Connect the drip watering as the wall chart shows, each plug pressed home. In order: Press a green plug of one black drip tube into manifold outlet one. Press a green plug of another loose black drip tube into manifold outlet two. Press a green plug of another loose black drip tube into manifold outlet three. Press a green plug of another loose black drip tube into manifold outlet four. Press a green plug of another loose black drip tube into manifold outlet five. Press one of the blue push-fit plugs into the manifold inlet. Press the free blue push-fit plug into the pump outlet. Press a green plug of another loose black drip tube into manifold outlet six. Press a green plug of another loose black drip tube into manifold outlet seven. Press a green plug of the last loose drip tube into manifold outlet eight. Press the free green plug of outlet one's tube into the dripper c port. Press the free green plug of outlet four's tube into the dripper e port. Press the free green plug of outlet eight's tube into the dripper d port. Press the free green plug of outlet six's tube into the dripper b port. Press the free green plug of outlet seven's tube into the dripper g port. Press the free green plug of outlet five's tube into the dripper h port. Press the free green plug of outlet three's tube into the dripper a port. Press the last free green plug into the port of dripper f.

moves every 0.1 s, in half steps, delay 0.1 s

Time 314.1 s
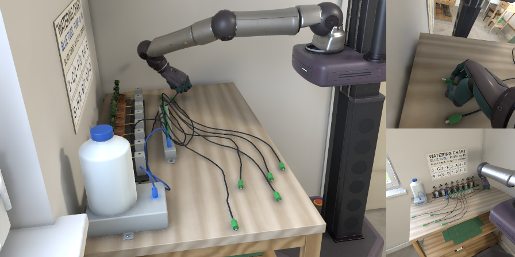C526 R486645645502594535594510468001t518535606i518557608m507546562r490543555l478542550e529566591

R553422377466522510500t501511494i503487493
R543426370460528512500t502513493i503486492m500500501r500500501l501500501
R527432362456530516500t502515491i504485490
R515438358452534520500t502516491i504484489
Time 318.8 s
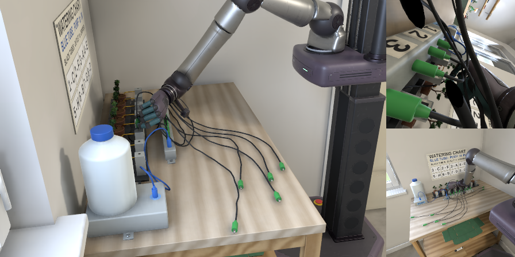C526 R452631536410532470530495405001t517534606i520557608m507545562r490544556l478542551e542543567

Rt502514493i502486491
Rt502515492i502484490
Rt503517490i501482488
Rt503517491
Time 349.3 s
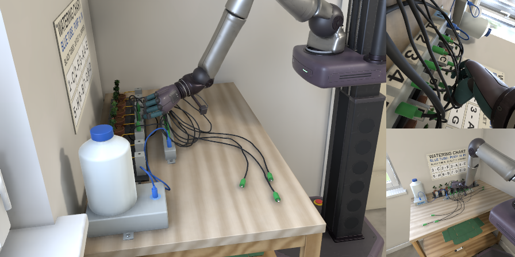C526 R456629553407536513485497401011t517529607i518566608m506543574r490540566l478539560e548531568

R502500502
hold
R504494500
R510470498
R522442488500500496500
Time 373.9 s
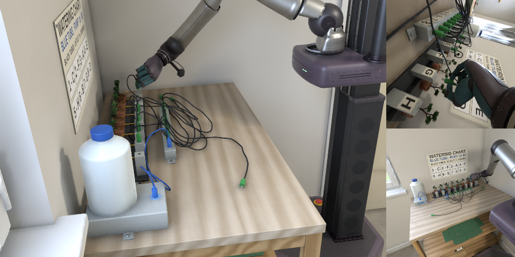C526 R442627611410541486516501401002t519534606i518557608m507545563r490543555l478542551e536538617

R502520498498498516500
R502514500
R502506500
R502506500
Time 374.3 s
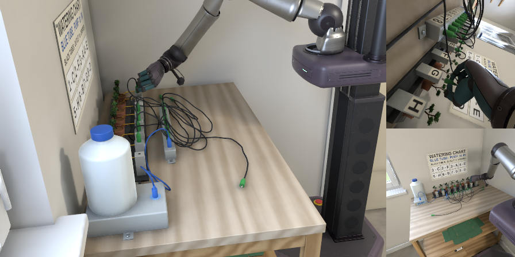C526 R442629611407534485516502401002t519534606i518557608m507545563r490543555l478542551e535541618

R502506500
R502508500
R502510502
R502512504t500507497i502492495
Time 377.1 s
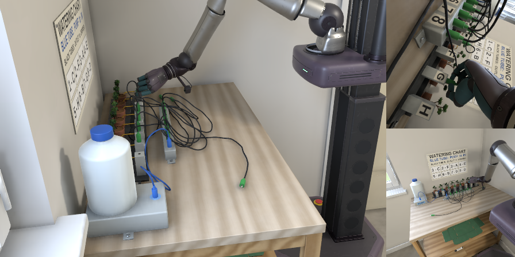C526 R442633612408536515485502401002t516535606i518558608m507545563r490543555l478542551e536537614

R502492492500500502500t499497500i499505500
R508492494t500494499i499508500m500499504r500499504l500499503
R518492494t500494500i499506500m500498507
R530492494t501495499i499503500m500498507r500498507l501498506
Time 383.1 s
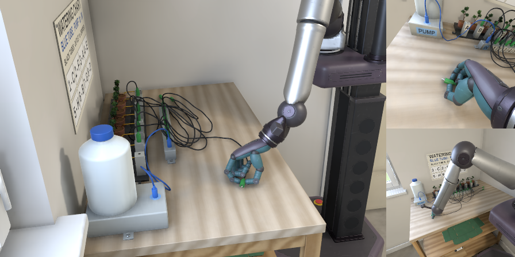C526 R530655481489592463404500529003t518533606i518558608m507543574r490540566l478539560e587533533

Rt501507496i502492495m500500499r500500499l501501499
Rt502518490i504484489m500500497r500500497l501500497
Rt503525485i505479484
Ri505480486m500500497r500500497l501500497
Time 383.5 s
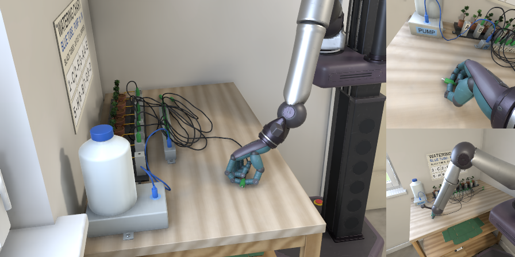C526 R530655481489592463404500529001t518534605i519557606m507543571r490540564l479539557e587533533

Rt503524485i505478485m500500497r500500497l501500497
R500500502m500500497r500500497
Ri505477484m500500497r500500497l500500498
Rm500500497r500500497l500500498
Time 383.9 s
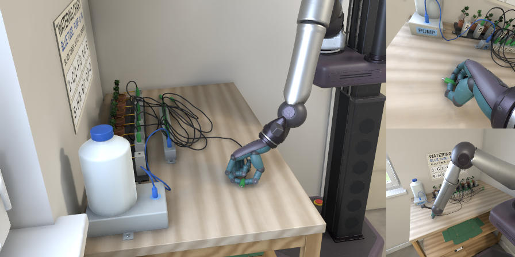C526 R530655481489592463404500529000t518535605i519557607m507543568r491540560l479539554e587533533

R502500502t502522485i505478484m500500497
R508486506t502520487i504480486m500500497r500501498l500501498
R518470512t502519489i504481488m500501498
R544450530504496500500t502517489i504482488m500501498
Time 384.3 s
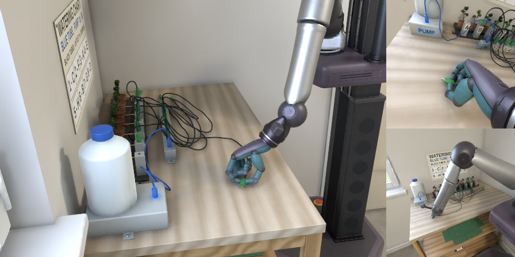C526 R531653482489592463404500529000t518535606i519557607m507544564r491540558l479540552e588531534

R569440553508488502500t502517490i504483489r499501499l500501499e548428532
R579430581518474504500t502516490i504483489m500501499e558412545
R573424605526462508500r499501499l500501499
R545422628536452512500t501515491i503484490r500502499
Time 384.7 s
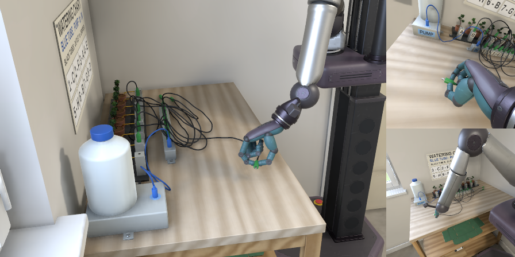C526 R543642494491595470401496517001t518535606i518557607m507545563r490541557l478541551e597516541

R517428640540444516500
R485438646542440520500l500501500
R465446644540440522500
R447454643538440524500
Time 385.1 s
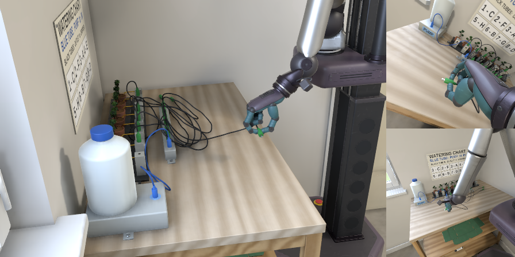C526 R543630520487599491403485479001t518535606i520557608m507545563r490543556l478542551e599502556

R433460639536442526500
R421468637534444526500
R415472633532444526500
R409476629530446526500
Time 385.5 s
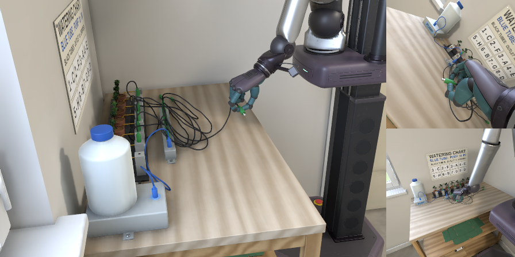C526 R529624544472596505419480444001t517535606i520557608m507545563r490543556l478542551e590496571

R405478625530446526500
R401482623528448526500
R397484621526450526500
R393488621524450528500
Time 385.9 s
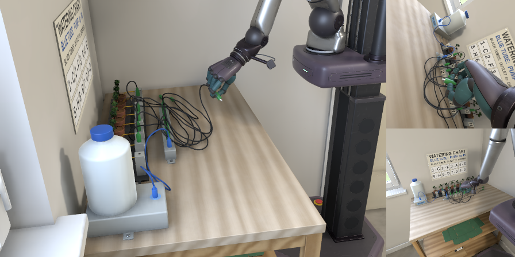C526 R511620566455589511444482419001t517535606i520557608m507545563r490543556l478542551e578496585

R391492619524452528500
R389494619522452528500e423538551
R389498617520454528500
R387500615518454528500
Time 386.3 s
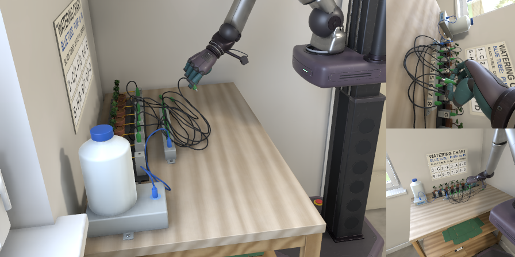C526 R490619587438578507473487405001t517535606i520557608m507545563r490543556l478542551e564502595

R385502615518456528500
R383504613516458528500
R381506613514460528500t503515491i502485490
R381510609510462526500
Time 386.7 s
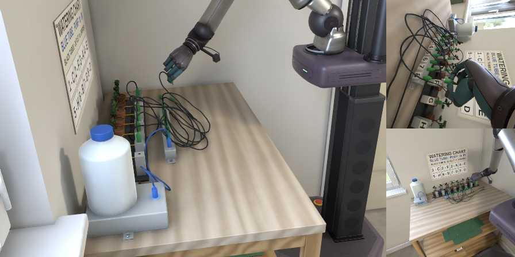C526 R469619607426567496500495400001t517535606i520557608m507545563r490543556l478542551e550515605

R381512607508468524500
R391514597504478516500
R405514581
R427512561
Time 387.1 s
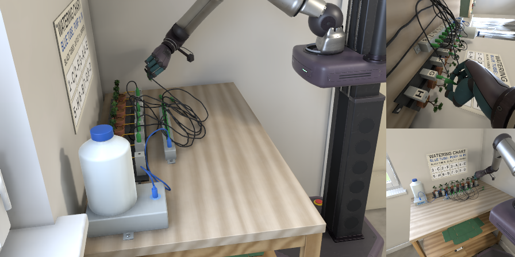C526 R449622624421559486516499401001t518535606i519557607m507545563r490543556l478542551e538533618

R448508543
R468504524
R482502514
R492500506
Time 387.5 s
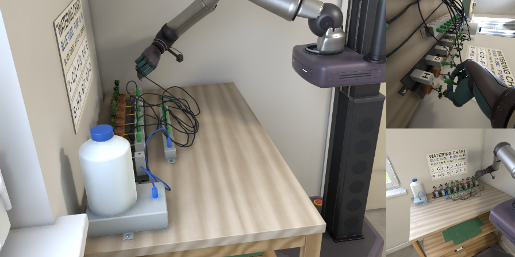C526 R442623630420559486517499401001t518535606i519557607m507545563r490543556l478542551e535541622

Rt502516491i503483490
R500498502
hold
hold
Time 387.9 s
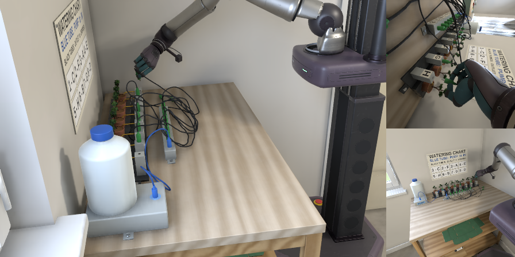C526 R441623631420559487516500401001t518535606i519557608m507545563r490543556l478542551e535542623

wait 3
R502498498
hold
hold
R504498498
hold
hold
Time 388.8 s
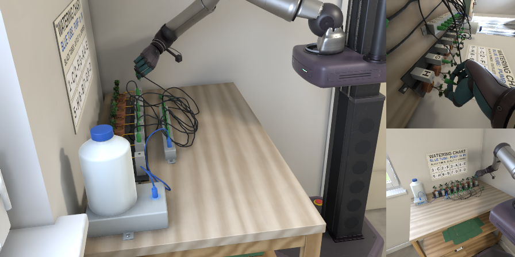C526 R441623630420559487516500401001t518535606i519557608m507545563r490543556l478542551e535541623

hold
R500504500498500510500
R500510498494500522500
R500518498490502530500
R500520498488502532500
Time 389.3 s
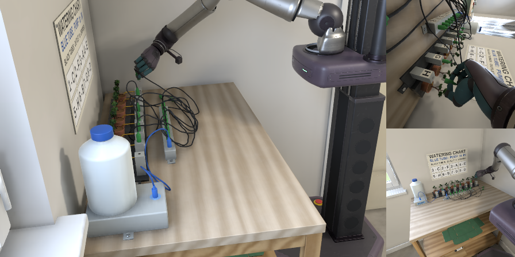C526 R441624630416552486516499401001t518535606i519557608m507545563r490543556l478542551e535543625

R500522498490500528500
R500524500492500522500
R500520500496500514500
R502514500
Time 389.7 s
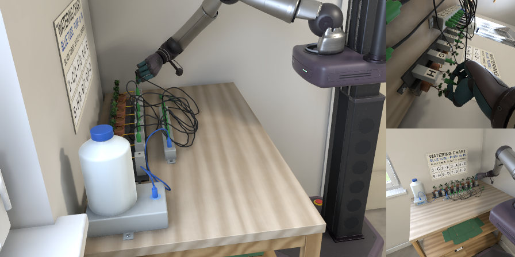C526 R440628630409537484516496401001t518535606i519557608m507545563r490543556l478542551e535548629

R502508500
R502506498
R502506498
R502508500
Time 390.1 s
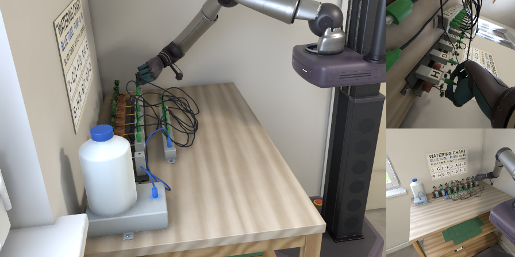C526 R440630630408536484516496401001t518535606i519557608m507545563r490543556l478542551e534549629

R504510502
R502512504
R502512504
hold
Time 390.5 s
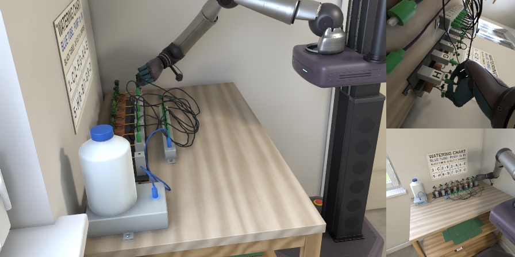C526 R440631630408535483516496401001t517535606i519557608m507545563r490543556l478542551e534551629

hold
R502516506502504498500t503520488i504481487
R502526510502510500500t504525484i505476483
R502530512502518500500t505525483i506476481
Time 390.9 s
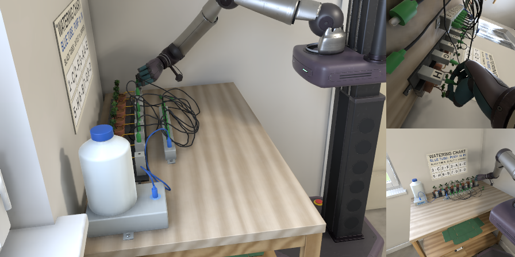C526 R440631630408536484515496401001t516535605i519557608m507545563r490543556l478542551e534551629

R504532512500528500500i506475481
R506534512500540498500
R508534512502548496500
R508526510502538496500
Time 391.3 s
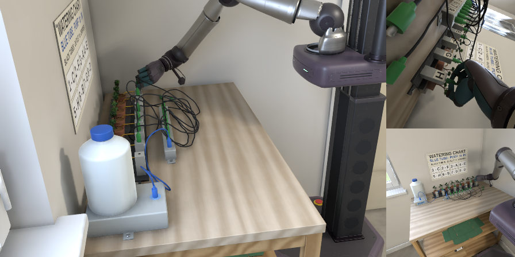C526 R440633631406534500498495400000t515537605i518558608m507545563r490543556l478542551e535546627

R506526512
R506526512
hold
hold
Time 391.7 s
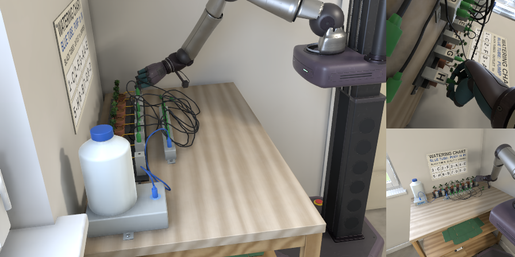C526 R440634631407535512486495401000t514537605i518558608m507545563r490543556l478542551e535544625

R504506498t506521486i505476484m500500501l500499501
R502492488t505511495i503487492m500499505r500499502l501498503
R500488486t503498501i500502499m500499509r500498507l501498506
R502490488t502493501i499508500m499501508r500498506l501498507
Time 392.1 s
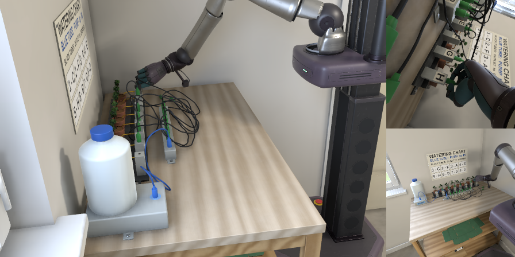C526 R440633631408537513485496401001t516535606i518558607m507544567r490541558l478540554e536542624

R504492490t502492500i499509500m500500502r500499505
R508494492t502493500i499508501m500500502r500500504
R518494494t501497500i500502500m500500502r500500505l500500502
R530492496t500501500m500499504r500500505l500500501
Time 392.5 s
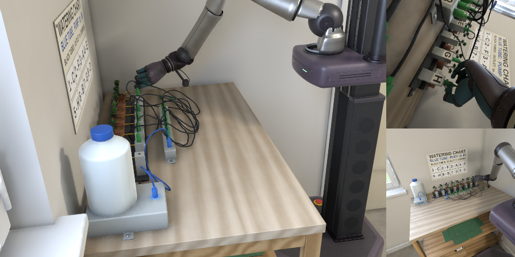C526 R441632629408536513485496401014t518527607i517567608m507544572r490540565l479539559e536540624

R538486496r499500505
R538482496i500499500r500500502
R528484496r500500499
hold
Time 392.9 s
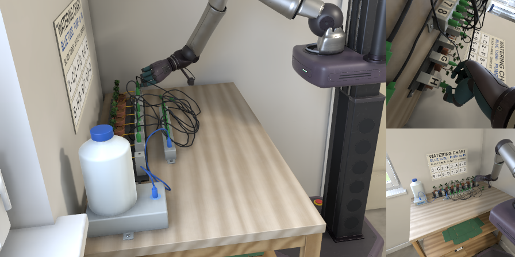C526 R447630628408536513485496401011t518528607i518566607m507543574r490540568l479539560e538535623

Rr500500498
hold
hold
R508474500502498498500
R514452500504492494500
